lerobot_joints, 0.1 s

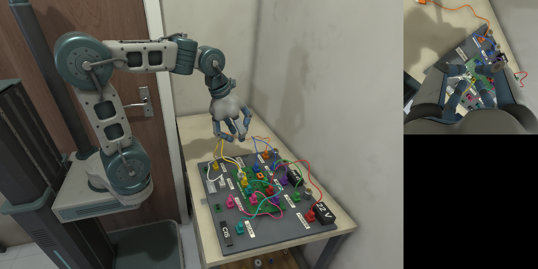R joints 52 -73 -11 118 12 54 90, 508 -55 173, 34 0 -94, 16 -99 6, 33, tips 0 -26 158, 25 0 158, 0 26 158, -26 0 157. Torso joints 541. Base. Camera 295 -598 562, 14 82 -56, 98 -20 -5
{"j1.pos": 52.5, "j2.pos": -72.6, "j3.pos": -11.0, "j4.pos": 117.9, "j5.pos": 11.9, "j6.pos": 53.6, "j7.pos": 89.7, "grip.pos": 20, "thumb_x.pos": 0.0, "thumb_y.pos": -25.9, "thumb_z.pos": 157.7, "index_x.pos": 25.2, "index_y.pos": 0.0, "index_z.pos": 157.8, "middle_x.pos": 0.0, "middle_y.pos": 25.7, "middle_z.pos": 157.8, "ring_x.pos": -25.8, "ring_y.pos": 0.0, "ring_z.pos": 157.4, "t1.pos": 540.9, "forward.pos": 0.0, "left.pos": 0.0, "turn_left.pos": 0.0}

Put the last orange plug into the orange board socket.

{"j1.pos": 49.9, "j2.pos": -71.6, "j3.pos": -8.0, "j4.pos": 113.1, "j5.pos": 12.3, "j6.pos": 57.8, "j7.pos": 66.4, "grip.pos": 20, "thumb_x.pos": 0.0, "thumb_y.pos": -25.7, "thumb_z.pos": 157.7, "index_x.pos": 25.1, "index_y.pos": 0.0, "index_z.pos": 157.8, "middle_x.pos": 0.0, "middle_y.pos": 25.1, "middle_z.pos": 157.7, "ring_x.pos": -26.4, "ring_y.pos": 0.0, "ring_z.pos": 157.8, "t1.pos": 540.9, "forward.pos": 0.0, "left.pos": 0.0, "turn_left.pos": 0.0}
